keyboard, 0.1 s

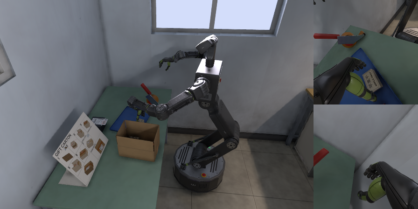R 51 880 1905, -35 93 12, -87 -37 31, 50, tips 15 14 125, 21 80 126, 4 79 125, -12 80 122, -27 81 110. L -153 1098 1405, -6 99 -14, -41 -15 -90, 90, tips 15 5 125, 21 -99 126, 4 -99 125, -13 -100 121, -28 -98 105. Base. Camera 1177, -1 57 82, 100 1 0

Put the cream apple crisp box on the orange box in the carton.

L> x1
